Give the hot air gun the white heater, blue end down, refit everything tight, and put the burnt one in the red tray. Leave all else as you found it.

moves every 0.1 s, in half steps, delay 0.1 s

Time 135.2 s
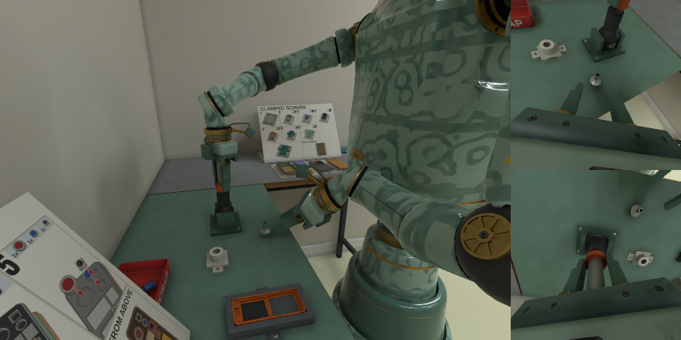C519 R476565402499600500536500407038e509492464 L512581382430563534544500590046e556534292

R500502500500610500500
R500502500501610499500
R500502500501602499500
R500502500500586500500
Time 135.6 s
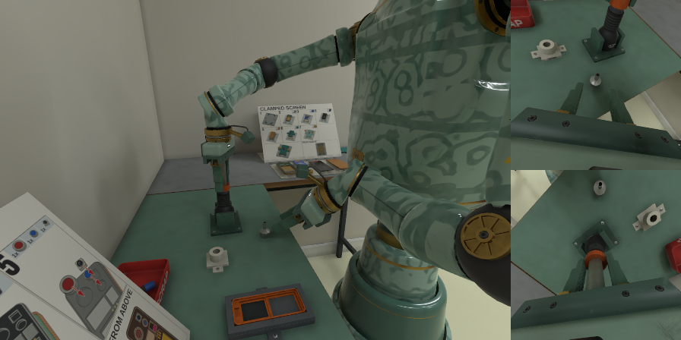C519 R476565402500600500460500408038e509490464 L512581382430563534544500590046e556534292

R500502500500558500500
R500502500500528500500
hold
hold
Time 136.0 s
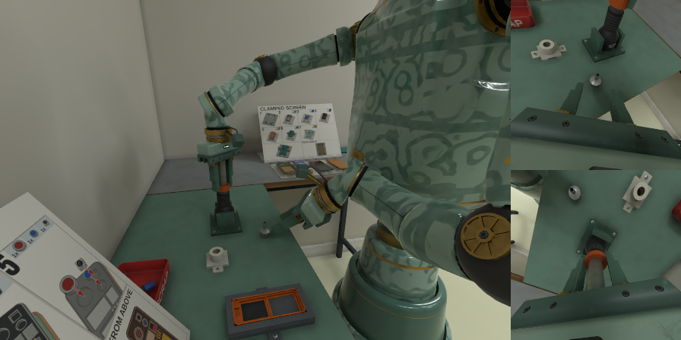C519 R476565402499600500437499422038e508489464 L512581382430563534544500590046e556534292

R501502499500500500513
hold
hold
R500500500
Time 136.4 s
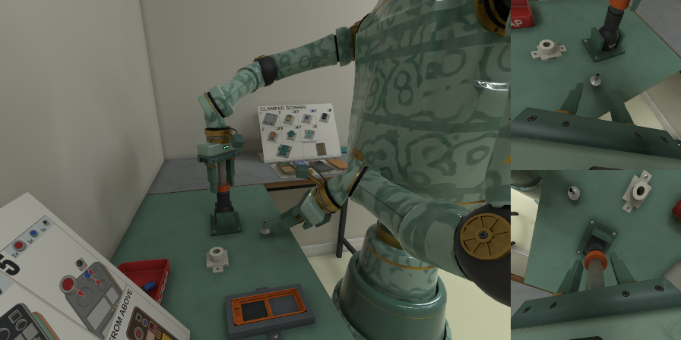C519 R476565402499600500437499423051e508489464 L512581382430563534544500590046e556534292

R500500500500494500500
R501500501500470500500
R501498501500442500500
R500498500500416500500e500502500
